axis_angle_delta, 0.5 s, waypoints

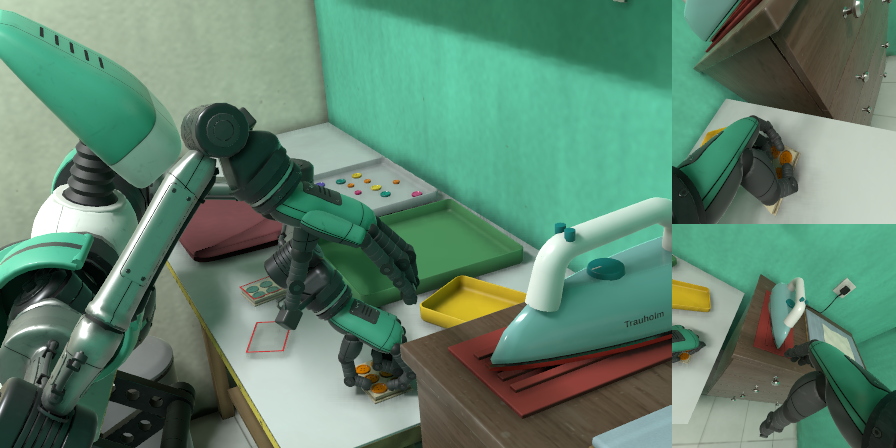R 451 -389 1081, 0 -1 -100, 100 0 0, 96, tips 15 -12 123, 21 106 124, 4 106 125, -13 107 122, -28 104 102. L 487 -183 806, 0 1 -100, -95 32 1, 11, tips 18 -28 107, 18 -64 108, 7 -45 64, -10 -42 57, -22 -41 52. Base. Camera 421 -1155 1505, 3 91 -41, 99 -9 -11

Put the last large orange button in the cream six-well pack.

right position: -0.3 0.0 2.7; rotation: 0.39 -0.92 -0.01 0.7
left position: 0.0 -0.2 2.7; rotation: -0.46 -0.89 -0.05 0.4; gripper: 1.5; thumb: -0.1 0.2 0.0; index: 0.0 -0.3 0.0; middle: 0.0 0.1 0.3; ring: 0.0 0.0 0.2; little: 0.0 0.1 0.2
base: 0.0 0.0 0.0
